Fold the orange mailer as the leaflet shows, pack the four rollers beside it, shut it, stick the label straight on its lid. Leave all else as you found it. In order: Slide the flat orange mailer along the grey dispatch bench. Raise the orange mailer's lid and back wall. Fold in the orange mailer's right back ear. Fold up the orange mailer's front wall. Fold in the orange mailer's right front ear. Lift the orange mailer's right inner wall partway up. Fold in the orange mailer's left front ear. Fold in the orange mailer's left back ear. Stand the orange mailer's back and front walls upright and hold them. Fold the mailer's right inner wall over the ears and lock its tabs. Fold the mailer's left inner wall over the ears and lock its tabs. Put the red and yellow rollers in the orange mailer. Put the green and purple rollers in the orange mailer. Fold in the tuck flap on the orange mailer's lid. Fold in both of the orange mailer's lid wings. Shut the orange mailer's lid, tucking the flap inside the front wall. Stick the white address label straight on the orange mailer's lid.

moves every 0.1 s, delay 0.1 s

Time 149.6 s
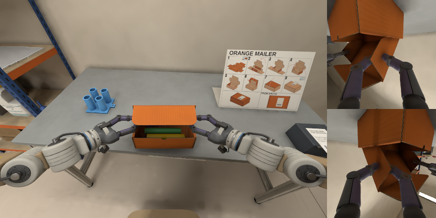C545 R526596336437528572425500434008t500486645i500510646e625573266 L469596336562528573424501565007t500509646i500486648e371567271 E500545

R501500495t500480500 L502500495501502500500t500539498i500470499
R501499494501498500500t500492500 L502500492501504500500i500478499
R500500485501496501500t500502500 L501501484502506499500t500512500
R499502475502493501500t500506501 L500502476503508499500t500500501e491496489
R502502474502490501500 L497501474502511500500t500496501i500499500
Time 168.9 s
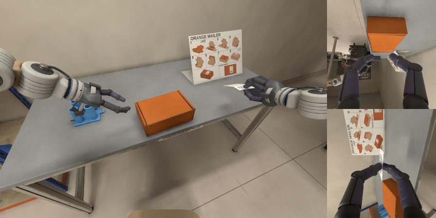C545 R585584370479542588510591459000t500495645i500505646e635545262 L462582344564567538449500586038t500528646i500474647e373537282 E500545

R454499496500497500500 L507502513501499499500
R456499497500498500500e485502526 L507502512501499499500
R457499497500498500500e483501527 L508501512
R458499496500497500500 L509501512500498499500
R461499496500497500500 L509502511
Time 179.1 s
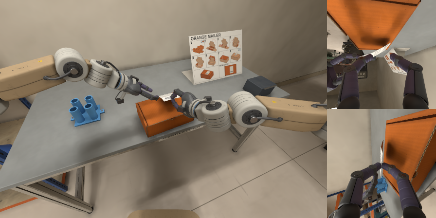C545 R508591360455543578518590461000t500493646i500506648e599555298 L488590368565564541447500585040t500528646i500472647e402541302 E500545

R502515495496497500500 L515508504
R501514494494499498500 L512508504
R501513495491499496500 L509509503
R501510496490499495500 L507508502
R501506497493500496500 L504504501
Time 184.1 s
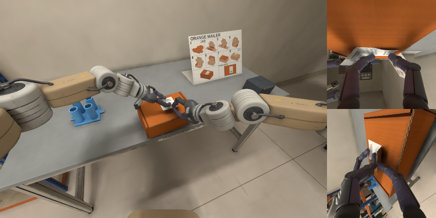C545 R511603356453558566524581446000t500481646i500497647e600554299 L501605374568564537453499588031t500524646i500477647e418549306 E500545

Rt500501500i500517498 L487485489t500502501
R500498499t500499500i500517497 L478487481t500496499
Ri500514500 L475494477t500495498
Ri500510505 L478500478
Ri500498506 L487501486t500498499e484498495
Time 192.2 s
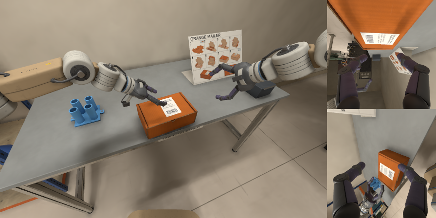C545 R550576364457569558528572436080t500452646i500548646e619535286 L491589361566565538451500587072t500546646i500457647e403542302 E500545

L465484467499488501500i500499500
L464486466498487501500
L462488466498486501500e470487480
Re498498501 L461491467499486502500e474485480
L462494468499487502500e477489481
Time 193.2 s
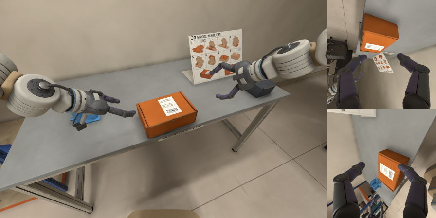C545 R550575365457569558528572436080t500452646i500548646e619533286 L463580337548567557424500565073t500545646i500456647e376533285 E500545

hold
hold
hold
hold
hold
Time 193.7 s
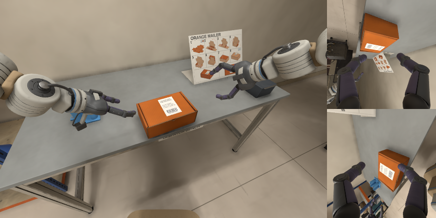C545 R550575365457569559528572436080t500452646i500548646e619533286 L463580337548567556424500565073t500545646i500456647e376533286 E500545

hold
hold
hold
hold
hold
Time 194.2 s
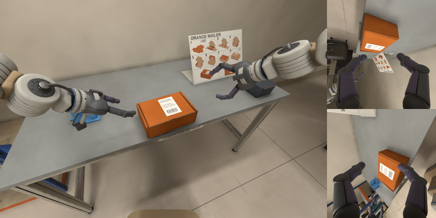C545 R550575365457569558528572436080t500452646i500548646e619533286 L463580337548567556424500565073t500545646i500456647e376533286 E500545

done
